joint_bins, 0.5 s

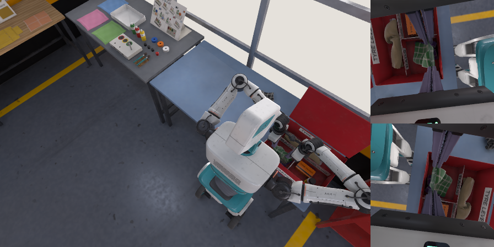R joints 131 59 -125 135 -71 66 -22, 319 -182 189, 1 20 -98, 100 -3 0, 3. L joints 112 5 -100 106 108 -68 6, 323 -82 194, 0 -14 -99, -100 3 -1, 3. Torso joints 395. Base. Camera -379 -138 1489, 30 39 -87, 69 -72 -8

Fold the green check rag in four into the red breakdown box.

121 133 135 134 122 131 134 0 128 127 127 133 126 131 133 12 128 128 128 128
